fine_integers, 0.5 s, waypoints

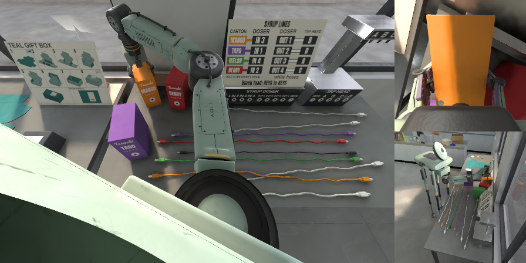R 663 527 139, 12 12 -99, 74 -67 0, 85. Base. Head 24 57. Camera 220 29 548, 50 22 -84, 41 -91 0
66281,52696,13858,-28036,-12393,-2444,8476,0,0,0,4191,9929

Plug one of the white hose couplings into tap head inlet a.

66434,52571,13857,-28036,-12373,-2427,10493,-2,-4,4,4211,9907
